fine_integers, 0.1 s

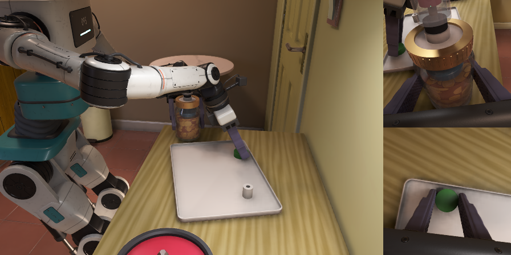R 613 -184 23, 44 5 -90, 12 -99 0, 42. L 456 -55 49, 8 -88 -47, -100 -9 0, 83. Camera 451 -967 481, 2 90 -44, 100 -2 -1
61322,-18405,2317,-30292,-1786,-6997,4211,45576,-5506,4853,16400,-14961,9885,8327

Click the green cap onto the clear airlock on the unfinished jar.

61321,-18405,2367,-30290,-1791,-6998,3211,45573,-5525,4866,16382,-14983,9875,8172
